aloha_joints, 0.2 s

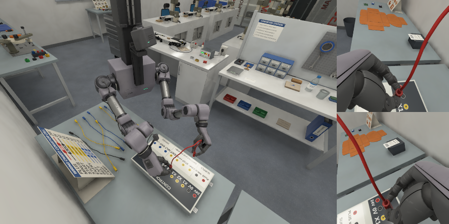R joints 56 -7 85 13 -96 51, 701 -121 254, 12 70 -71, 92 -35 -18, 2, tips 13 34 124, 21 57 125, 5 44 66, -12 42 58, -28 39 53. L joints 56 -18 81 2 -93 52, 701 42 255, 13 -70 -71, -92 -35 18, 1, tips 11 -35 124, 21 -57 125, 5 -45 63, -12 -43 56, -28 -40 51. Torso joints 338. Base. Camera 962 -343 936, -59 43 -68, 53 84 6
[0.982, -0.318, 1.419, 0.042, -1.616, 0.904, 0.01, 0.011, -0.035, 0.124, 0.021, -0.057, 0.125, 0.005, -0.045, 0.063, -0.012, -0.043, 0.056, -0.028, -0.040, 0.051, 0.972, -0.129, 1.484, 0.230, -1.677, 0.891, 0.02, 0.013, 0.034, 0.124, 0.021, 0.057, 0.125, 0.005, 0.044, 0.066, -0.012, 0.042, 0.058, -0.028, 0.039, 0.053, 0.338, 0.000, 0.000, 0.000]

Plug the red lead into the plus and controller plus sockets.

[0.980, -0.318, 1.422, 0.040, -1.619, 0.903, 0.00, 0.014, -0.043, 0.122, 0.020, -0.049, 0.122, 0.005, -0.045, 0.064, -0.012, -0.043, 0.056, -0.027, -0.040, 0.052, 0.968, -0.130, 1.490, 0.229, -1.678, 0.892, 0.00, 0.014, 0.038, 0.123, 0.021, 0.052, 0.123, 0.005, 0.044, 0.066, -0.012, 0.042, 0.059, -0.027, 0.040, 0.053, 0.338, 0.015, -0.011, 0.045]
